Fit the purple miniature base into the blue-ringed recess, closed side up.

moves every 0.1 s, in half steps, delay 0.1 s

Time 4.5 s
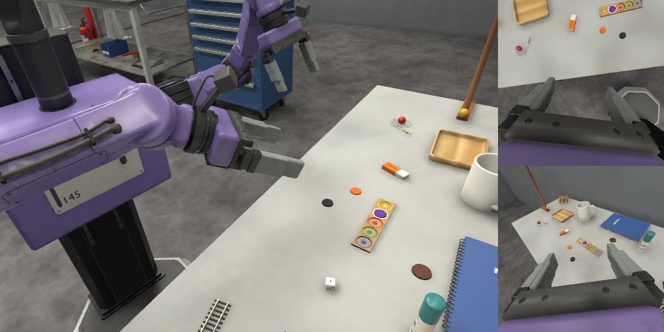C535 R510573359587544522525500403094e394555299 L526575439538590479420521443094e485589502

R500532500e499532499 L500502500e509508494
R499526499e499526499 Le506506497
R499518499e499520499
R499512499e499512499
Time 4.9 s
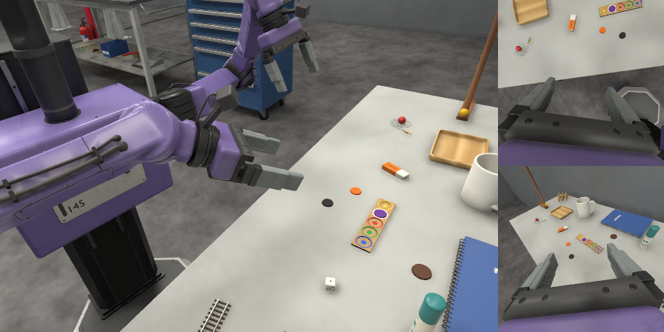C535 R510579360587544522525500403094e394561299 L526575439538590479420521443094e486590501

hold
R500502500
hold
hold
R501502501500500500460 L504502482499496501460
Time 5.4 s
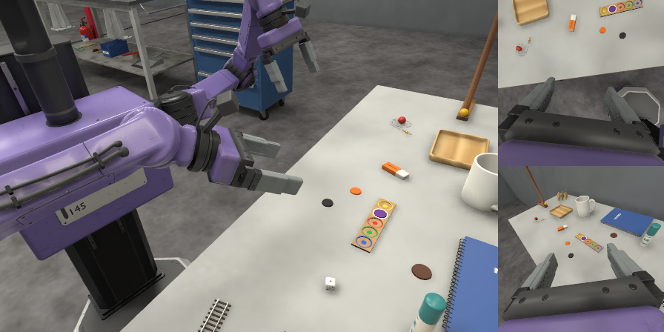C535 R510580359587544522525500403094e394563299 L526575439538590479420521443094e486590501

R504504501500500500460 L511506463499494504460
R506506503500500500460 L520510444497490506460
R507508501500500500480 L524514436497490506477
R507510501 L527516431496490504500
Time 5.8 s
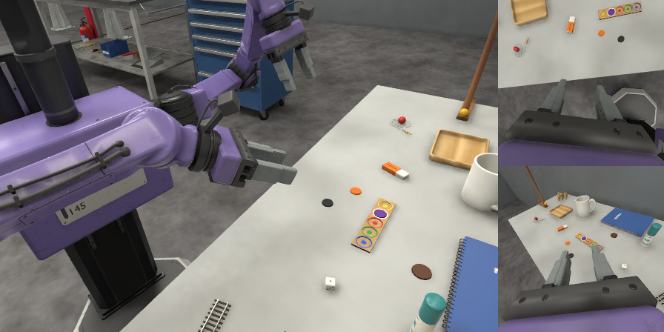C535 R511581360587544522525500403040e395563299 L527576434537591480422519441043e490589498

R507512501 L527518425496490504500
R508516503 L531522415496490504500
R508520503 L534528407497490506500
R511524503 L539532400496490504500
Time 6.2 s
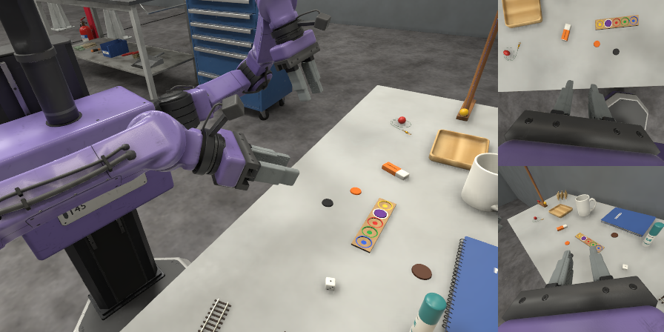C535 R512583360587544522525500403034e396564299 L532579422535591480425515436031e499588491

R511526503 L540538395494490506500
R511528503501500499500 L541542391494490506500
R511528503 L541546388494490506500
R511530503 L543548387496490504500e547498422
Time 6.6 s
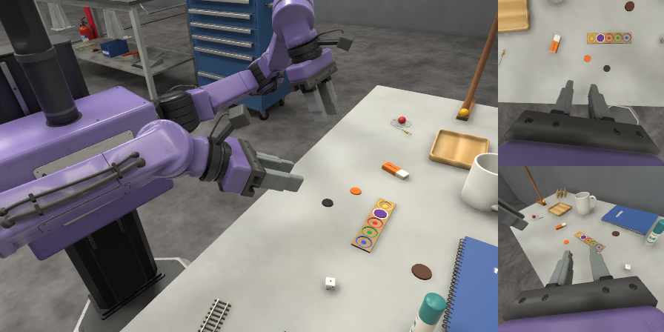C535 R514587361587544522525500403034e398565300 L538585405533592481429511431031e507586481

R511530503 L541548388496490504500e546510418
R510532504 L541548394496490504500e540510418
R510532504 L539548400494490506500e534514421
R510530504 L536546408494488506500
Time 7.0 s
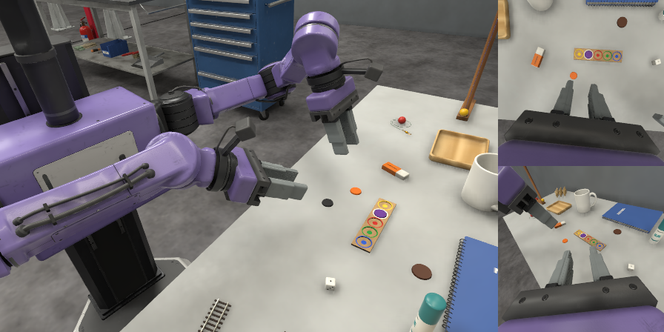C535 R516592361587543523525500403034e400568300 L545593386531593481432508427031e515586467

R508526503 L533542414493490504500
R508524503 L530540422494490503500
R507524501 L527536428496490504500
R507522501 L524534436496490504500
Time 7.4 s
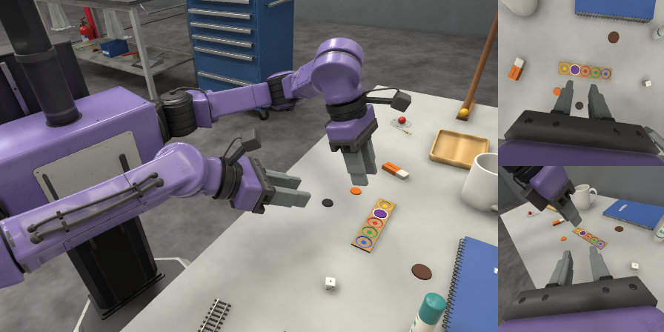C535 R518597362587543523525500403034e402571300 L550600371529594480437504422031e519588455

R504520501 L521530442496490504500
R504514501 L516522462
hold
hold
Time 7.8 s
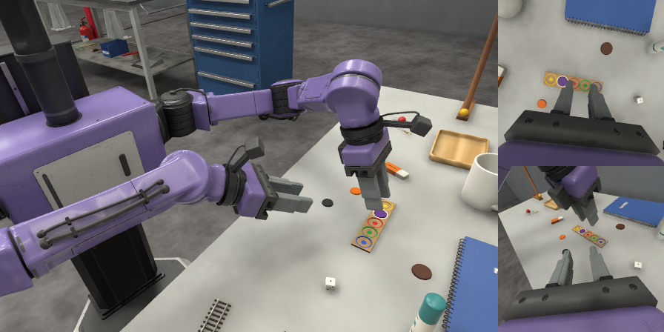C535 R519600362587543523525500403034e403573300 L554606361528594481441501419031e520589446

hold
hold
hold
L504518499499500501470
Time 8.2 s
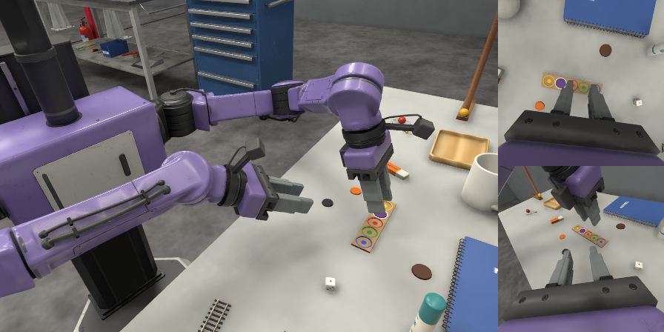C535 R519600362587543523525500403034e403573300 L554606361528594480442500419031e520590446

L506538497
L508566497
L510578496
L507570499
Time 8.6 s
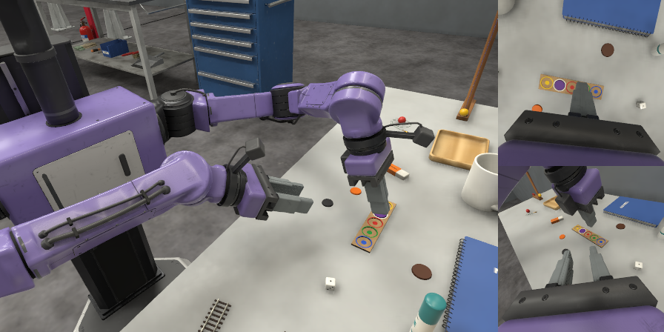C535 R519600362587543523525500403034e403573300 L555611361528594480442500419000e520592447

L504548499
L500526500
L497514500
L484510499
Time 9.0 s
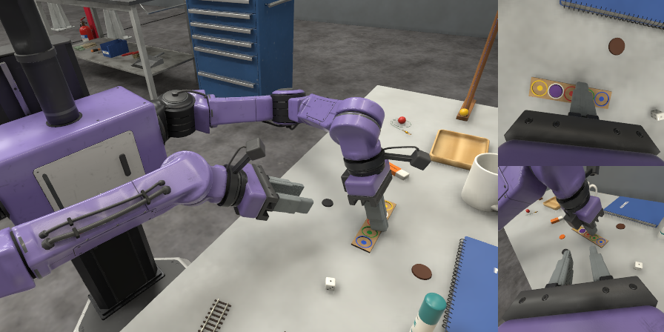C535 R519600362587543523525500403034e403573300 L556621360528594480442500419000e520596448

L470510496
L458510491e500510497
L453510490
L452510489
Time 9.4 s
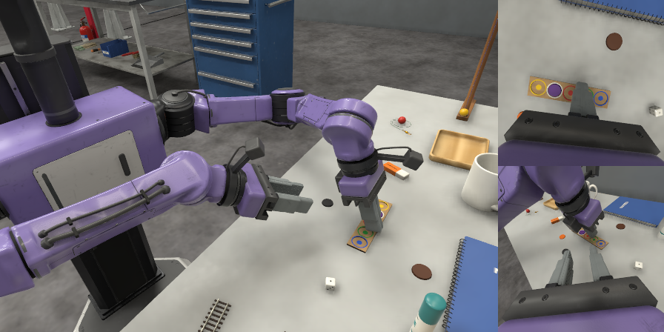C535 R519600362587543523525500403034e403573300 L553621360528594479442500419000e520596449

L456508490
L467508493
L480502497
L493488499
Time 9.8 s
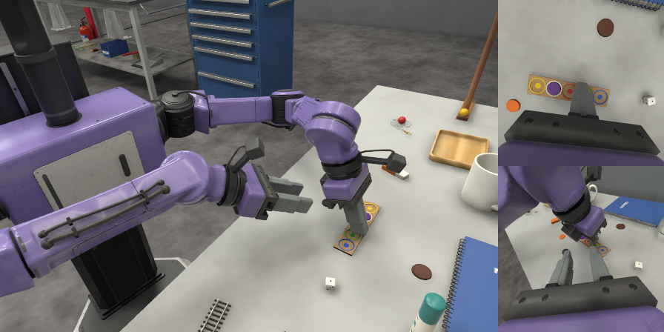C535 R519600362587543523525500403034e403573300 L545621359528594479442500419000e520597449

R503500500 L501472501
R514504503 L518460513503498506500
R531508509 L538456530506498509500
R549518513 L562458548508500511500
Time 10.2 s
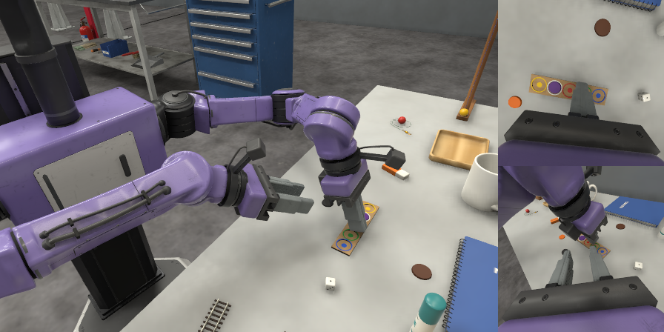C535 R519600362587543523525500403034e403573301 L545617359527594480442500419000e520595448

R562524517 L579460560510500513500
R561528516 L579464560508500514500
R552526516 L566472553507500513500
R534516509500500500500 L542484534506500509500
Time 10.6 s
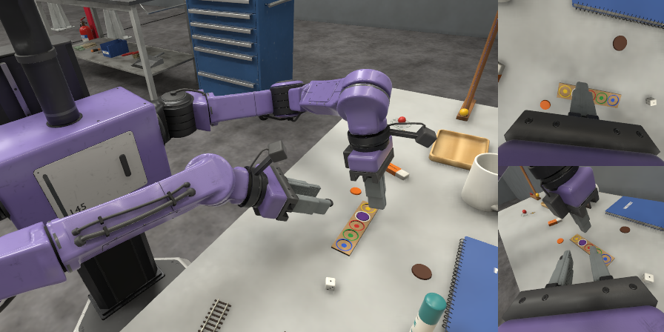C535 R528604364587544523525500403034e410576306 L557611367520597485442499418000e520590449

hold
hold
R499500499 L500498500
hold
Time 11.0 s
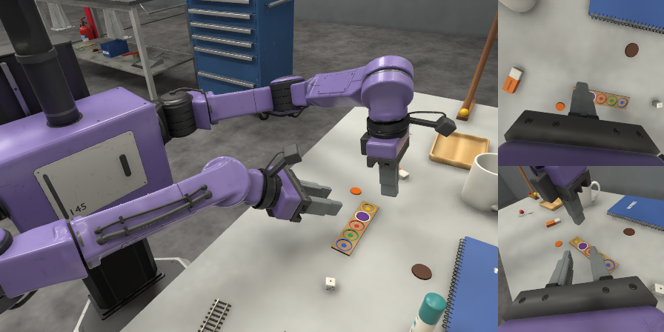C535 R533606365587544523525500403034e413577309 L562609372516598487442499418000e520587448

hold
R520510506500500500495 L496510499506500506500
R542520511 L492520497508500511500
R571534520 L487538496514500517500
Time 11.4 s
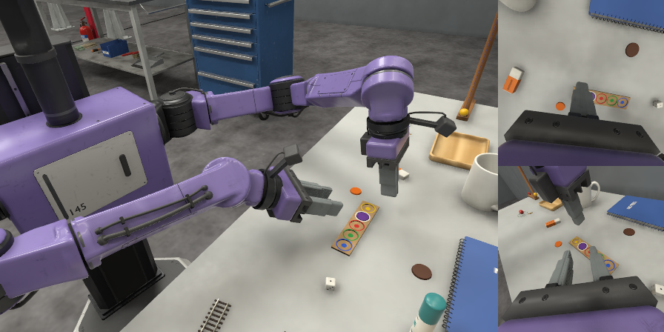C535 R534606366587544523525500403034e413578310 L562609372515598489442500419000e520587448

R586544522 L486550497514500520500
R585546523 L484552496514500520500
R572542519 L484548496513500518500
R547532513 L489536497510500513500
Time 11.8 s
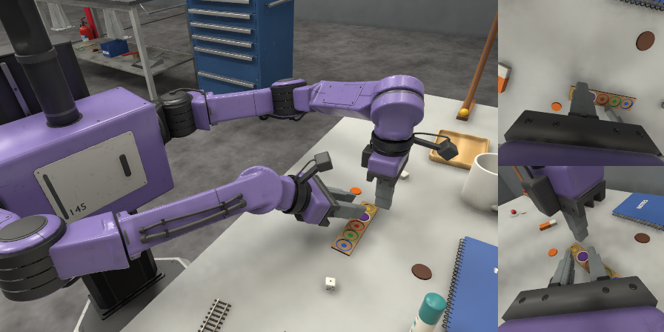C535 R548614369587544523526500403029e422583321 L560617371505600497442500418000e520588444

R523520506 L493526499
R507512501 L497516500e500512500
R500508500 L497512500e501516499
Le501512499
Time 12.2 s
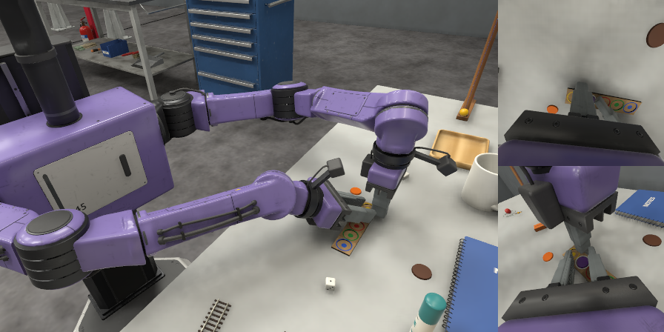C535 R552617370587544523525500403029e426587328 L559621371500600500442500418000e520589442

hold
hold
hold
hold
R500504500
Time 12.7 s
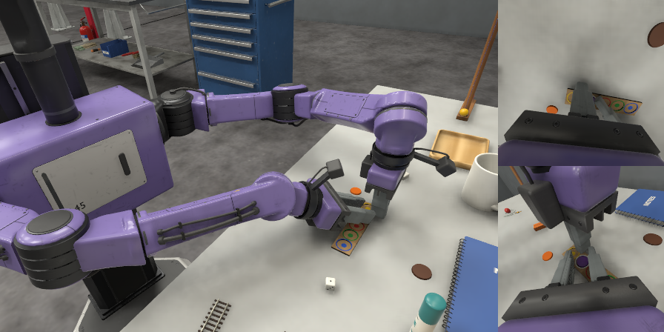C535 R552618370587544523525500403029e426587328 L558622371500600500442500418000e520590442

R499508499
R499516499
R499520499
R500522500 L499502499
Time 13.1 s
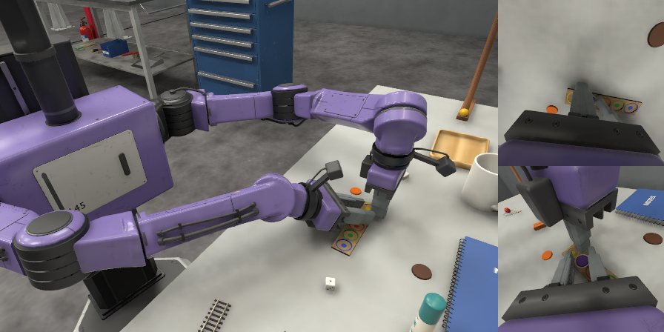C535 R552618370587543523525500403029e426588327 L558622371500600500442500418000e520590442

L497504497
L496504496
L494504497
L494502497
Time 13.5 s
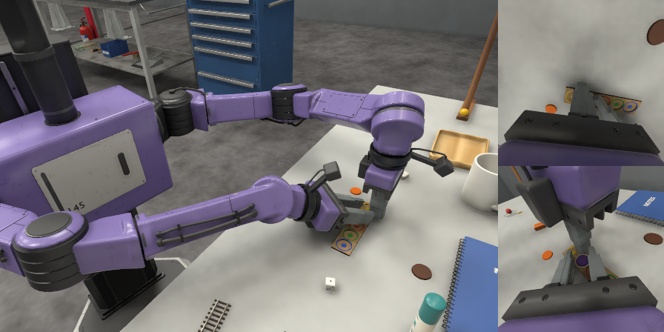C535 R551618370588542523525500403029e426588327 L557622371501600500442500418000e520590442

hold
L500500497
L500496497
L500494497
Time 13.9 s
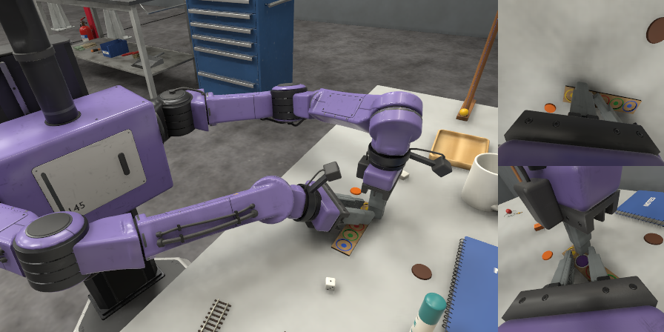C535 R552618370588541523525500403029e426589327 L557622371501600500442501418000e520590442

L499492499
L499492499
L497494497
hold
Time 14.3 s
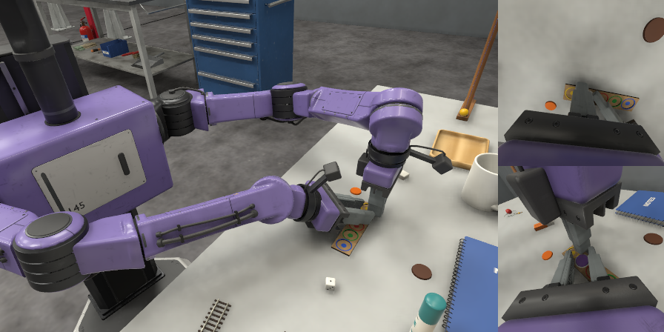C535 R552618370588541523525500403029e426589327 L556620370501600500442500418000e520590442

L500500497
hold
hold
hold
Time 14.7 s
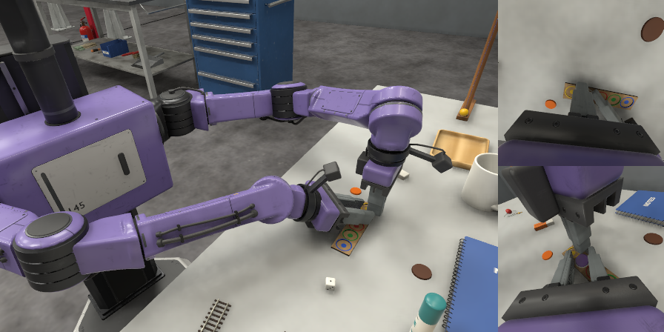C535 R551618370588541523525500403029e426589327 L556619370501600500442500418000e520589442

R501520499500502506497
hold
hold
R501520499499500507497
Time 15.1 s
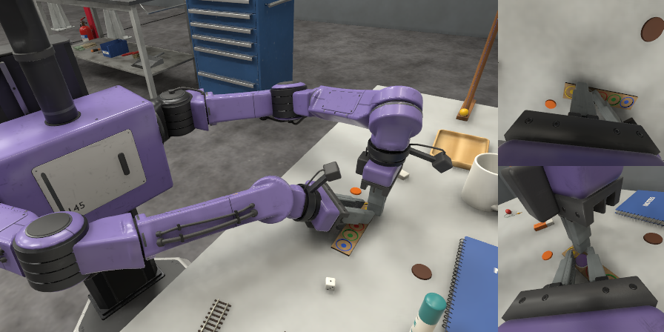C535 R552618370588541523525500403026e426589327 L556619370501600500442500418000e520589442

hold
hold
hold
hold
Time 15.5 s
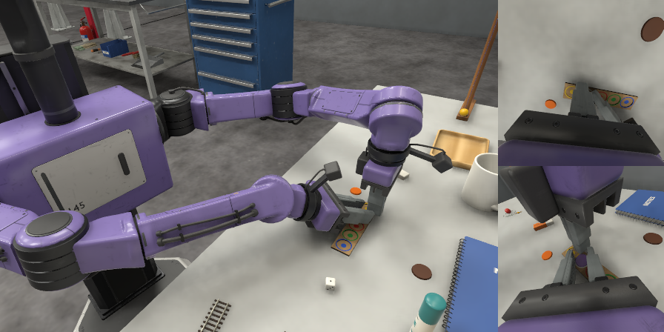C535 R552618370588542523525500403025e426588327 L556619370501600500442500418000e520589442

R500516500 L508500500
R501510499 L514496503
R503502500 L523482506494500494500
R503494500 L525466509490500487500
R500484494 L521446516489500480500
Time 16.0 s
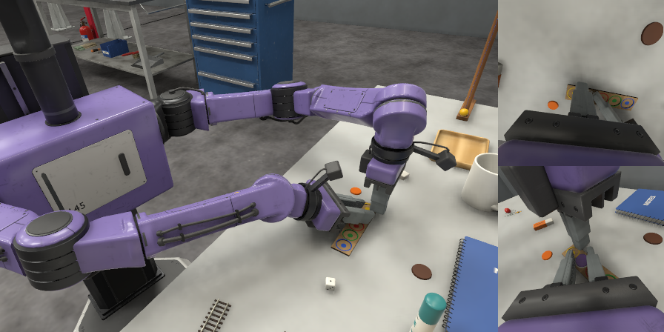C535 R552618370587543523525500403024e426588327 L558618371502600499442500418000e520589442

R493476484 L517432526490500479500
R476476465 L513416538492500477500
R458484443 L511406548492500477500
R445496428 L511408554492500477500
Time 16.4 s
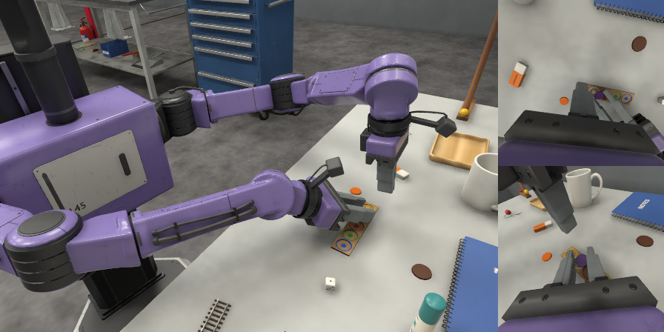C535 R550615367587544522525500403024e425586326 L561606375514599493442502418000e520586447

R441502421 L513414555492500477500
R449508432500500500500 L513434550492500477500
R462512450 L510452541493500479500
R479512473 L507476527494500486500
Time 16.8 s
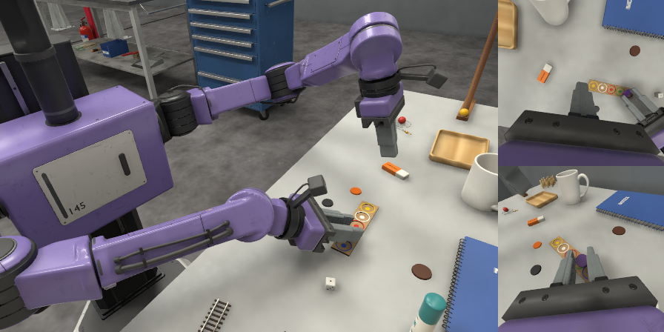C535 R541615355587544522525500403024e417584312 L564593384527595487443505418000e518582456

hold
L501498504
R499500499
hold
hold
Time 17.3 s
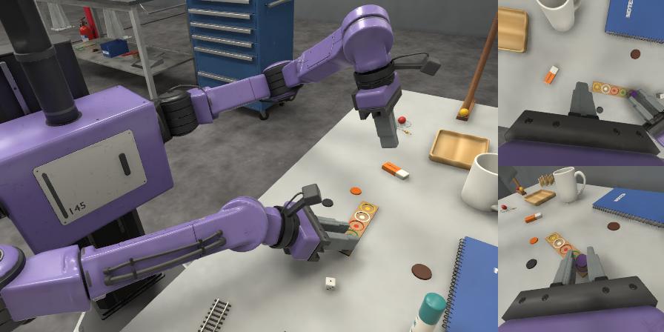C535 R539616353587544522525500403024e414584308 L564590387531594485443506418000e517582460

R500504500
R499508499501500499500
R499512499
R499510499
R499508499
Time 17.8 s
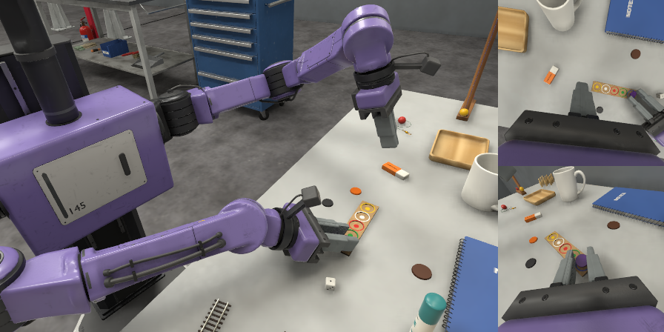C535 R539617353587544523525500403024e414585308 L564590387531594486443506418000e517582460

R497504500
R494502500
R493500499
hold
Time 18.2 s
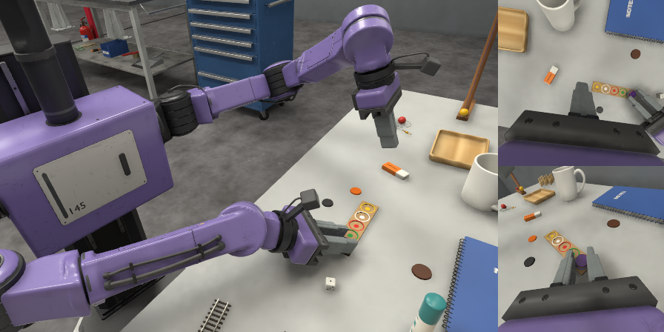C535 R538618352587543523525501403024e414586308 L564590387531594486443506418000e517582460

hold
hold
R500500500500500500509
hold
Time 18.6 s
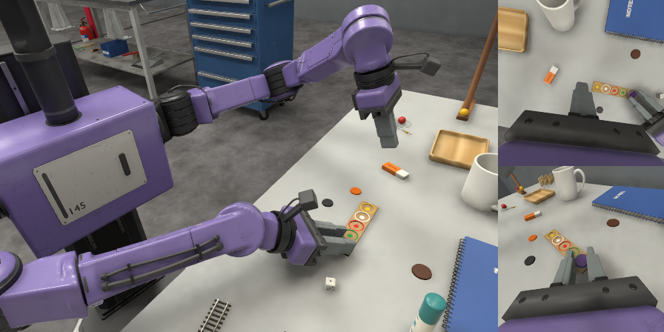C535 R538618352587543523525501403024e413586307 L564590387531594486443506418000e517582460

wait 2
R500498500
R497488500
R493474499
R482452496
